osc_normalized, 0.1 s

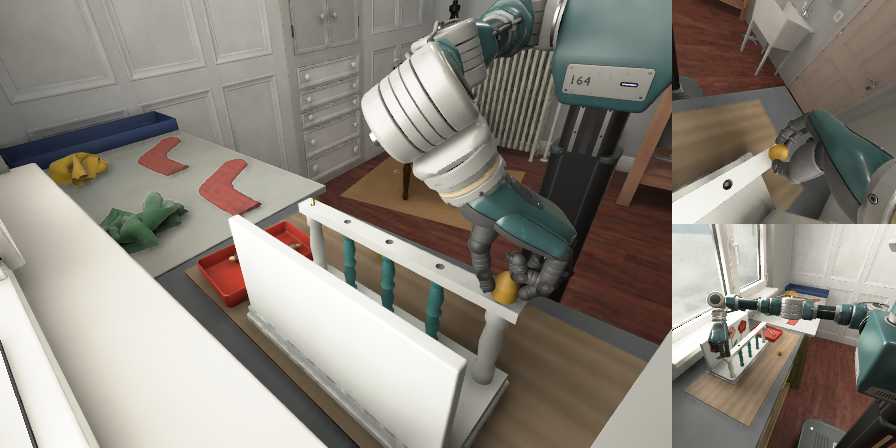R 624 63 209, -1 1 -100, -55 84 2, 21, tips 15 28 125, 24 65 127, 6 64 126, -10 40 66, -21 39 60. Base. Camera 952 134 484, -59 -59 -55, -68 73 -5

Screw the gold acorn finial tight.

[0.006, 0.000, 0.002, 0.000, -0.011, -0.013, 0.87, 0.005, -0.023, -0.004, -0.003, -0.028, -0.002, 0.000, 0.006, -0.003, 0.000, 0.000, 0.000, 0.000, 0.000, 0.000, 0.000, 0.000, 0.000]
